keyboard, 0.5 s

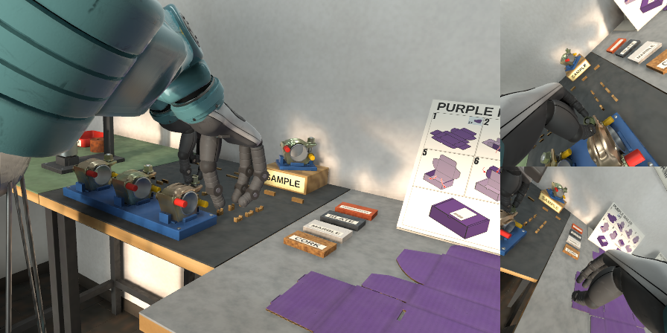R -18 188 548, 0 100 1, 82 -1 58, 16, tips 15 31 124, 21 62 125, 4 63 125. L -99 236 811, 0 100 0, -54 0 -84, 8, tips 15 -31 124, 16 -64 125, 6 -43 74. Base. Camera 335, 1 25 97, 100 -6 0

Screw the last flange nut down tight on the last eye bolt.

L> f1 e40 x8 thumb 0 -11 -3 index 1 10 -2 middle 0 0 -2
